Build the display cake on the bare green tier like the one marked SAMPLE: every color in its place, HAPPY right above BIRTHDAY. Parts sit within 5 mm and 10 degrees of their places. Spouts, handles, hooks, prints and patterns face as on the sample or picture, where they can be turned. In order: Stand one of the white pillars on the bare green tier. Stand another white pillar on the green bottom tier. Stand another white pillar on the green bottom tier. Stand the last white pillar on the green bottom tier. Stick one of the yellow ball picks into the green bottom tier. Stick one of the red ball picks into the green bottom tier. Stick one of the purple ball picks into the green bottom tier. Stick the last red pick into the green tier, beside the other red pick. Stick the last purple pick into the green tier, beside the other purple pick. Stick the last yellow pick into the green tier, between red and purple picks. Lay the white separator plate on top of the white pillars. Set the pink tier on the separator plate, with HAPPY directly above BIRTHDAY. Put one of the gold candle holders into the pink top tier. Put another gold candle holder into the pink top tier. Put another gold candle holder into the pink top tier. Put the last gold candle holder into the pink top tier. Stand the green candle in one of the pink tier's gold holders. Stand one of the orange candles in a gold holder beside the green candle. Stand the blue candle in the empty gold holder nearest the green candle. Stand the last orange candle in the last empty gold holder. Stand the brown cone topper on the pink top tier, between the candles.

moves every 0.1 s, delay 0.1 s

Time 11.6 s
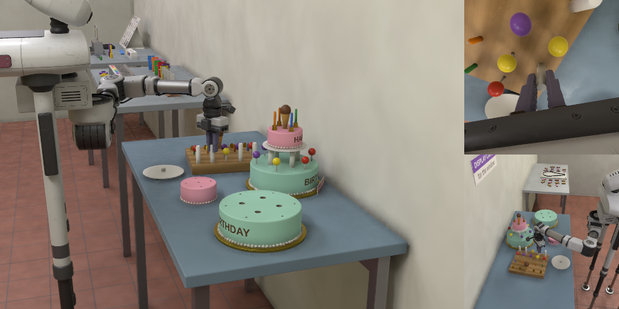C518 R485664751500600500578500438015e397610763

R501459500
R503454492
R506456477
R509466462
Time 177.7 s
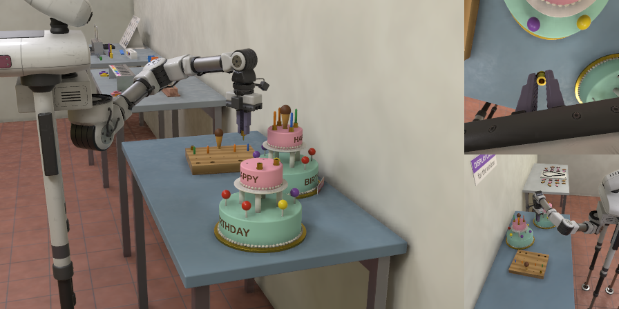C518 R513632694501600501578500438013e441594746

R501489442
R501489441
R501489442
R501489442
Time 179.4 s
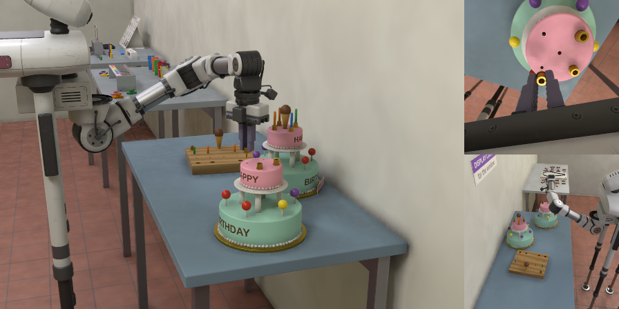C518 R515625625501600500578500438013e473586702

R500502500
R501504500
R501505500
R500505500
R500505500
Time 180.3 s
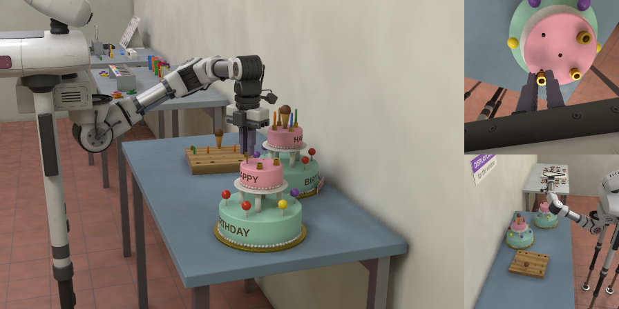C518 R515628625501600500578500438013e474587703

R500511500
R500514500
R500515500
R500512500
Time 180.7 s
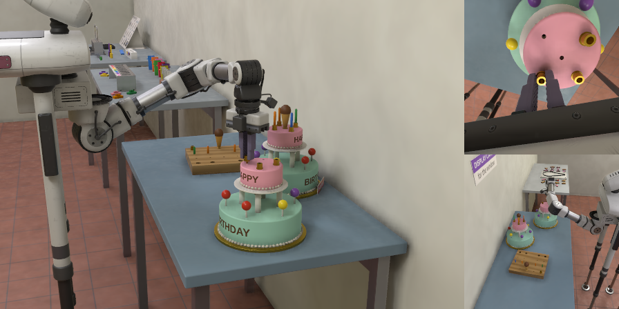C518 R515631625501600501578500438013e474588703

hold
hold
R501501500500500500500
hold
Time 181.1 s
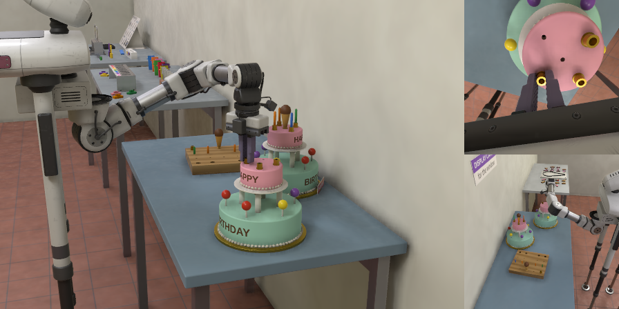C518 R515632625501600500578499438013e475589704

hold
hold
R500500500
hold
hold
hold
R500500500500500500514
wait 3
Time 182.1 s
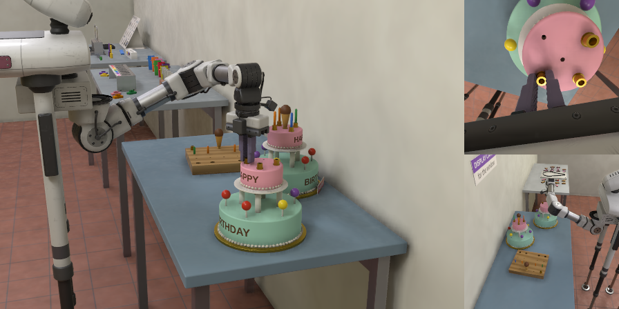C518 R515632625501600500578499438021e475589704

hold
R500494500
R499487502
R496478512
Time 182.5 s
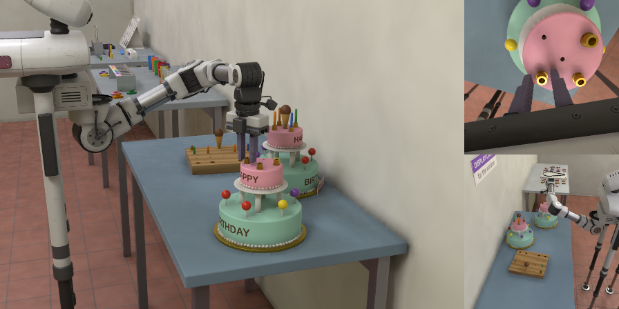C518 R515631625501600500578499438027e474589704

R492475526
R489483541
R486496550500500501500
R484507554
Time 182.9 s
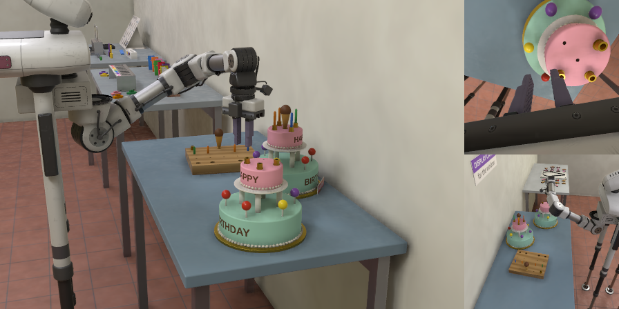C518 R512623636502600500578499438027e470585710

R483512555
R483514555
R484514555
R484513554
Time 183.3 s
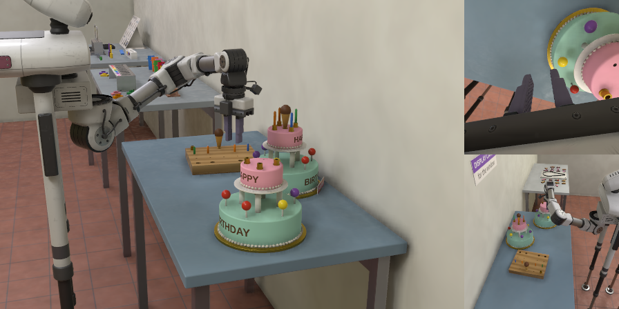C518 R505628658501600500578499438027e459590730

R484513554
R483513554
R484514554
R484514554e455510528
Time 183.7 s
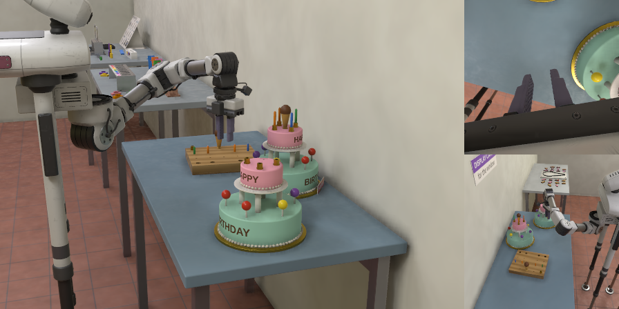C518 R498633680501600500578499438027e444596745

R484514555e448500524
R483514555e449502521
R483513554e455511518
R484514554e453504513
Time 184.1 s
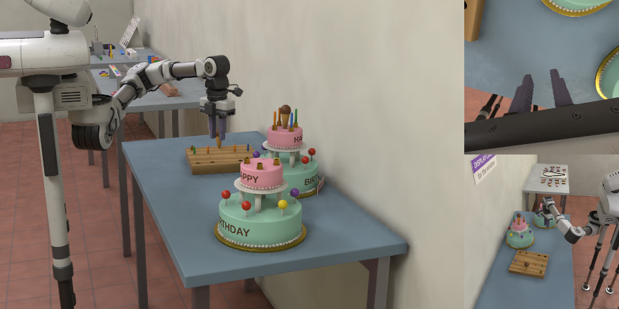C518 R491639702501600500578500438027e425599755

R484514555e452500509
R484513554
R484514554
R484514554e463509504
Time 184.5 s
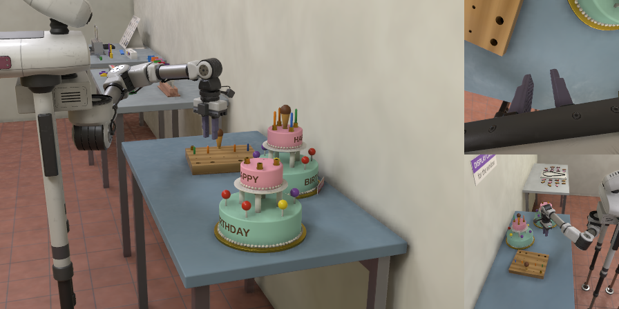C518 R484644723501600500578500438027e406602760

R484514555e462499500
R483513554e465500499
R484513554e472507500
R484514554
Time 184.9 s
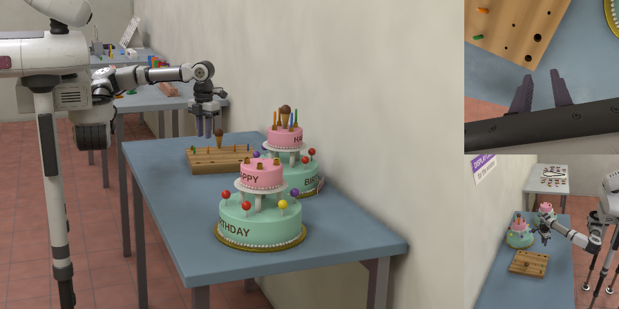C518 R478650745500600500578500438027e392604761

R484514555
R484514555
R484514554
R484517552
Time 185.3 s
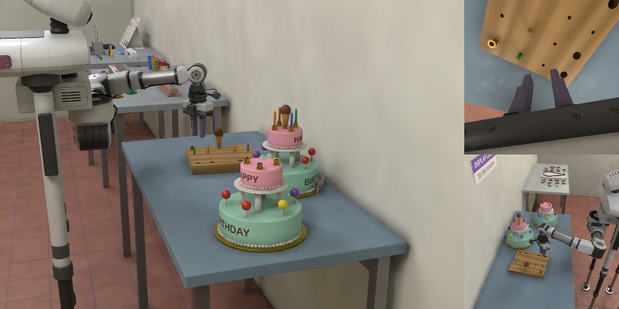C518 R471656767500600500578500438027e383610761

R485522550
R488528542
R491533532
R495531518
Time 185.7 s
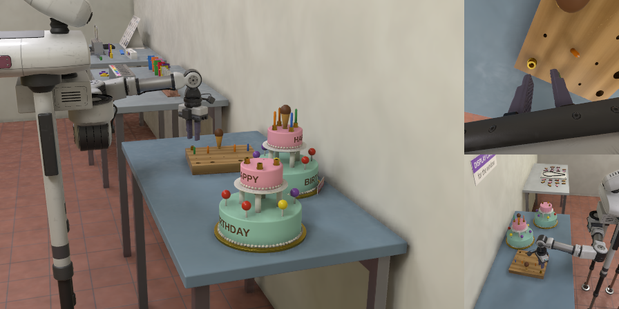C518 R465665785500600500578500438027e379615761

R497524508
R500514502
hold
hold
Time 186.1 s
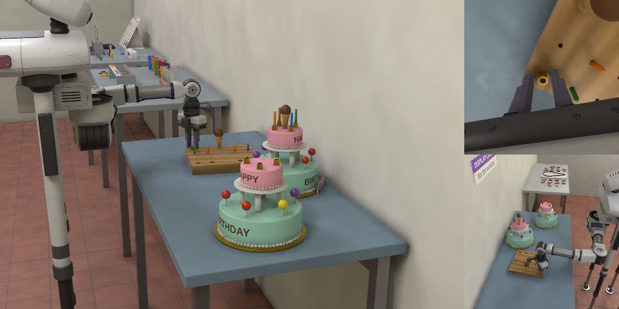C518 R464673789500600501578500438027e379620762

hold
R500500499500500500481
R500501499
R500501499
hold
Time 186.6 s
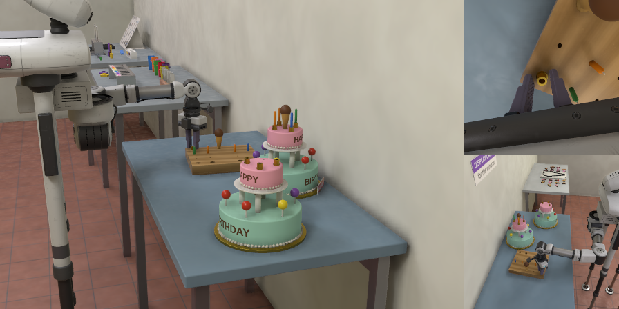C518 R464674789500600501578501438018e379620762

hold
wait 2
R500499500
R500489500
R500477500
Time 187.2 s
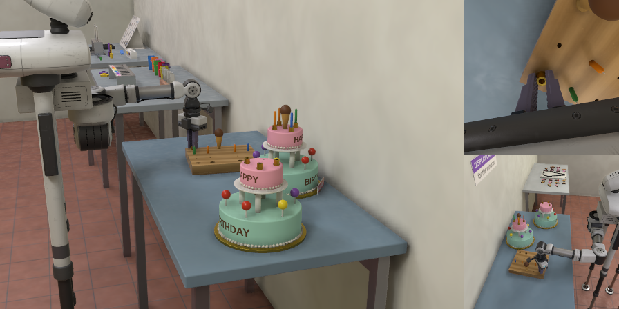C518 R464673788500600501578500438014e379620762

R501462498
R503453493
R509454479
R514461465
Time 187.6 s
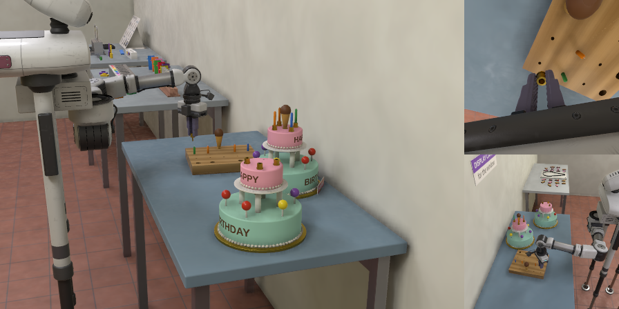C518 R465658787500600501578500438014e379614761

R518472453
R520481447
R522487444
R522489444
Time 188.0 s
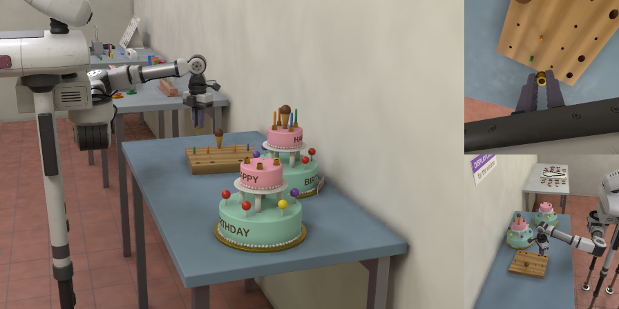C518 R472648768500600501578501438014e384606761

R522489444
R521490445
R521490445
R522490444
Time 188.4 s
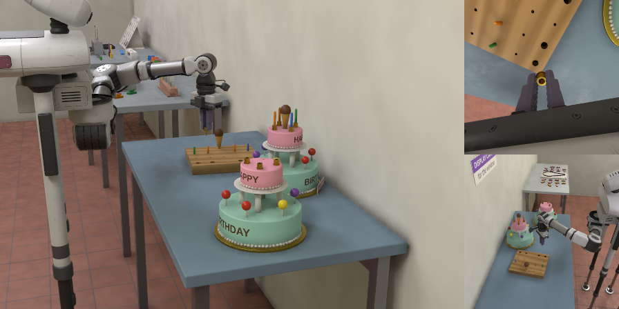C518 R481643746500600501578501438014e393601760

R522489444
R522489444
R521489445e538482488
R522490444e539482486
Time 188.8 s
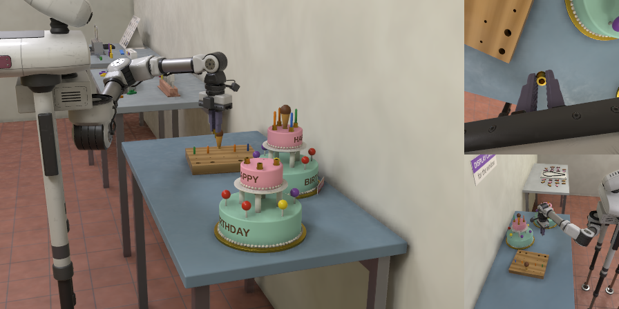C518 R490639723500600501578501438014e407596758

R522490444e541483483
R522489444e546494484
R521489445e549502484
R522490445
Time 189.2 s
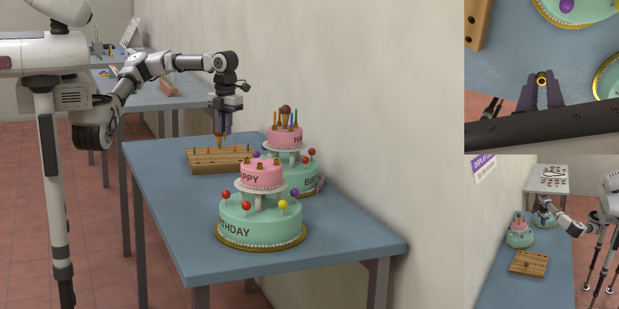C518 R499635701500600501578500438014e424590752

R522490445
R521490444
R521489444e547501468
R522490444e547504465
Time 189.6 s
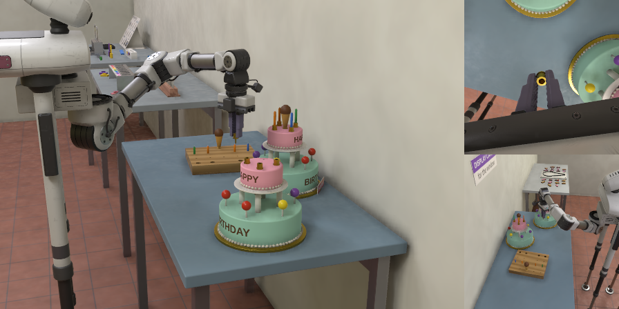C518 R508631679500600501578500438014e442587742

R522490444
R522490445
R521489444
R521491445
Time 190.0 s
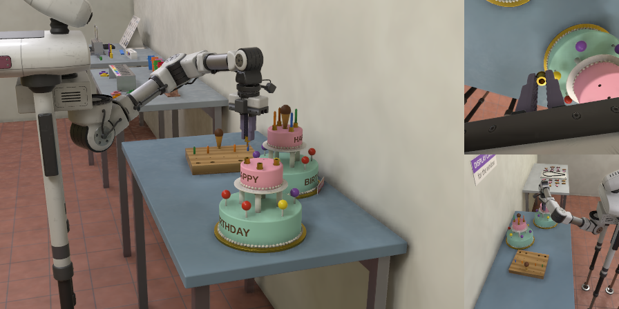C518 R517626657500600501578500438014e460587727

R520492449
R518495455
R513499466
R509503477
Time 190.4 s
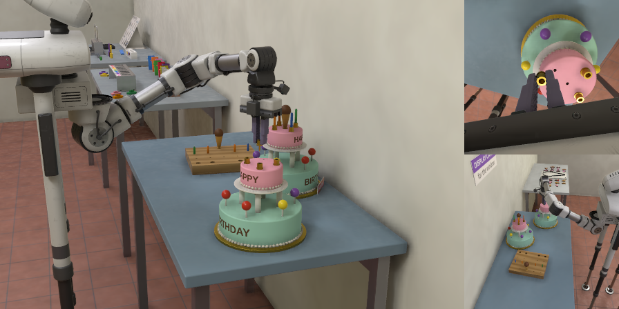C518 R525624637500600501578500438014e471585708

R505503489
hold
R500500500
hold
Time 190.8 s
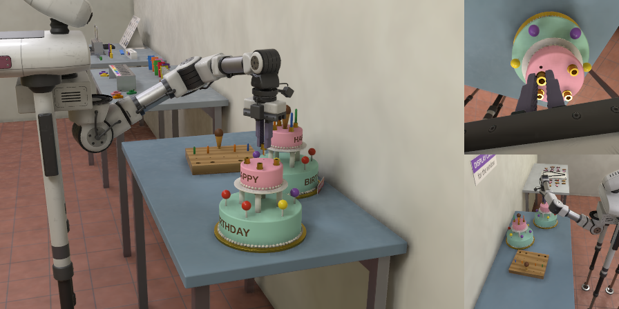C518 R527624633501600500578500438014e474586702

hold
R500503501
R500505502
R500506502
R500505501
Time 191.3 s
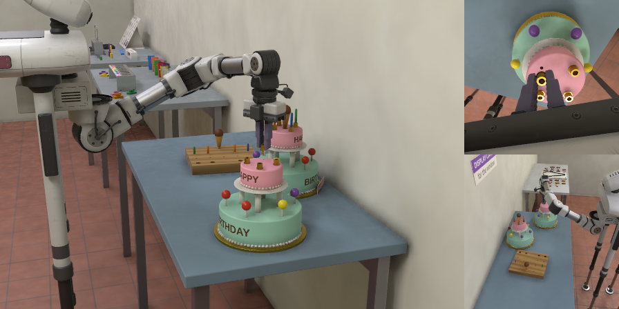C518 R526625633501600500578500438014e474587703

R500505500
R500504500
R500505500
R500505500
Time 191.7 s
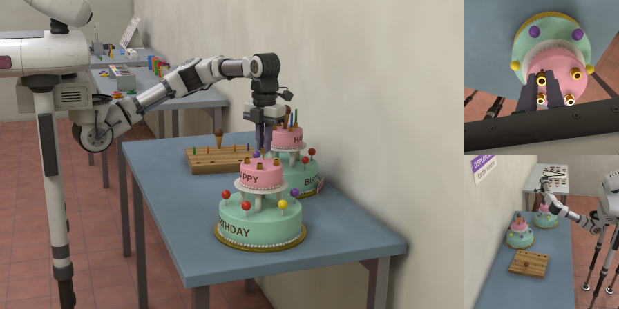C518 R527627633501600500578500438014e474587704

R500509500
R500512500
R500515500
R500514501
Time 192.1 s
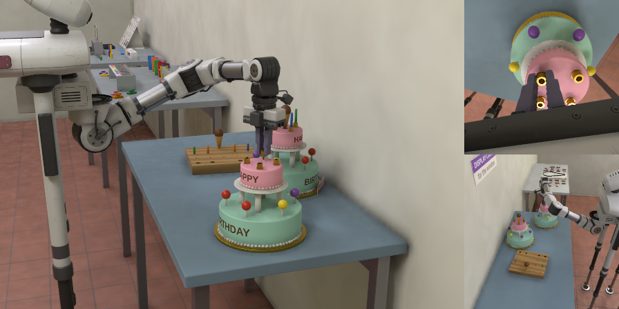C518 R527630633501600500578499438014e474589704

R500511501
hold
hold
R500505500
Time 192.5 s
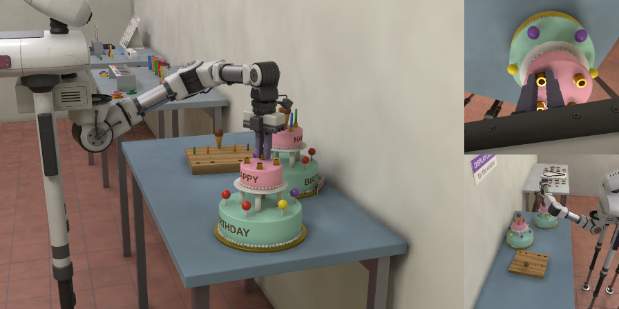C518 R527633633501600500578499438013e474590705

hold
R500504500500500501512
R500503500
R500502500
R500501500
R501501500
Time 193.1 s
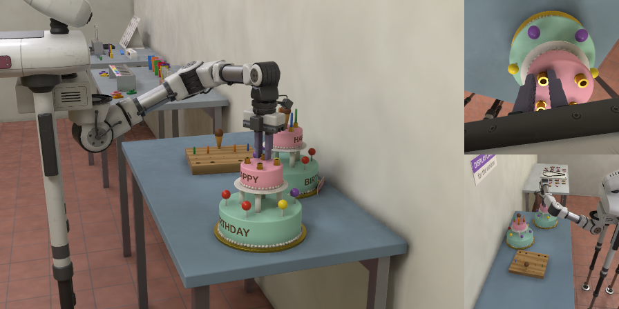C518 R526633633500600500578500438025e474590705

R501500500
R500494501
R499484503
R495477512
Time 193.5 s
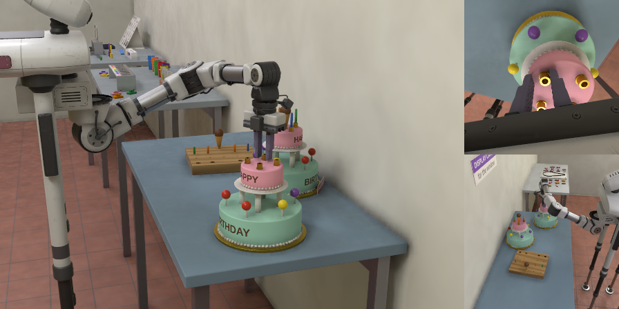C518 R527632634500600500578500438025e474590705

R489478528
R483486543
R479498552
R478508554
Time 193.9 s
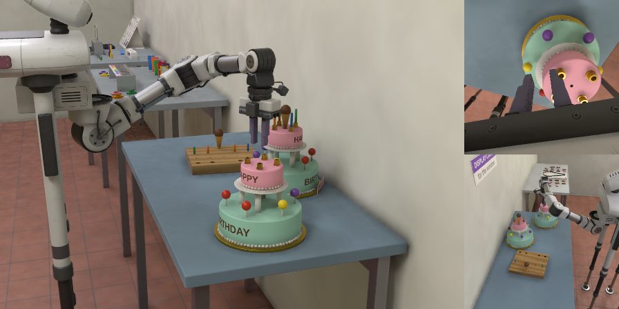C518 R523624643500600500578500438025e469586712

R477513555e467505547
R477514555
R477514555
R478514555
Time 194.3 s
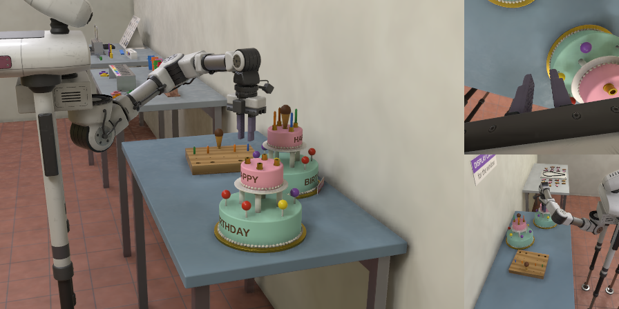C518 R513629665501600500578500438025e456588732

R478514555
R478513554
R477513554
R478514555
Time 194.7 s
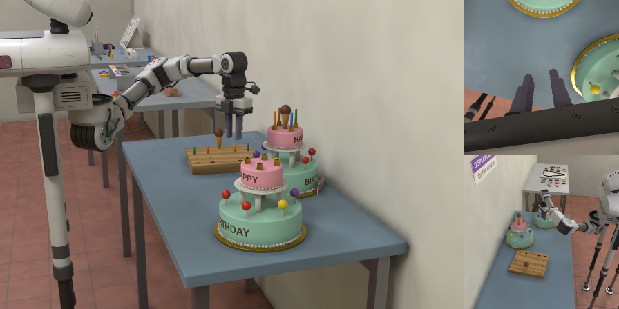C518 R504634687500600500578500438025e440594747

R478514555
R478514555
R477514554e451505515
R477514554e449497510
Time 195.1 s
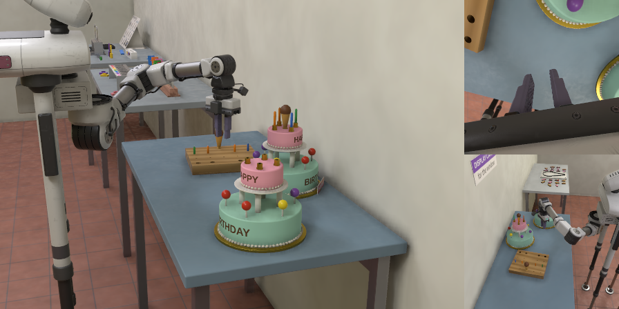C518 R495639709500600500578500438025e422601757

R477513555e452501508
R478513555e456512508
R478514555
R478514555e461507502
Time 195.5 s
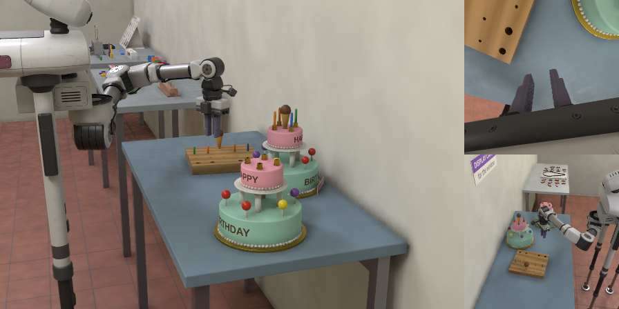C518 R486645730500600500578500438025e403603761

R478514554e462497498
R477514555501500500500e466499497
R478514554
R478519553
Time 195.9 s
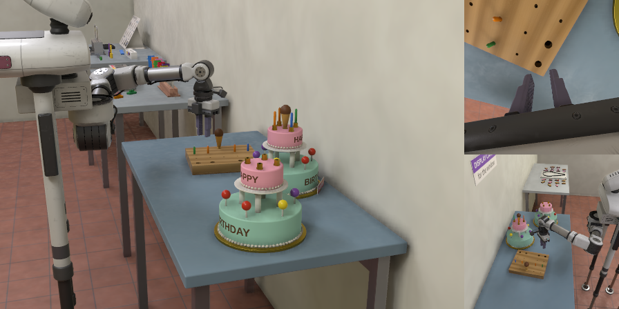C518 R476651752500600500578500438025e388605761

R480526550
R484533540
R490540525
R495539512
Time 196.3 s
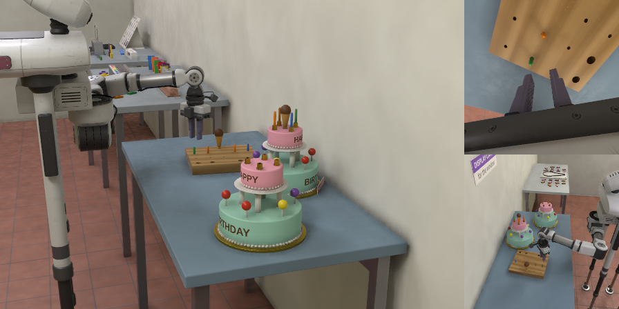C518 R468660772500600500578500438025e380612761

R498531504
R499519501
hold
R500502500
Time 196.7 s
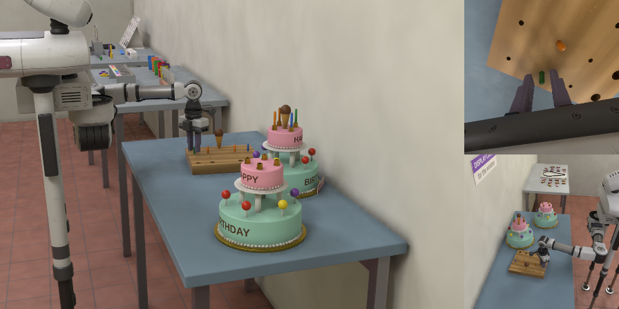C518 R467673775500600501578501438025e378618761

hold
hold
R500500500500500500475
hold
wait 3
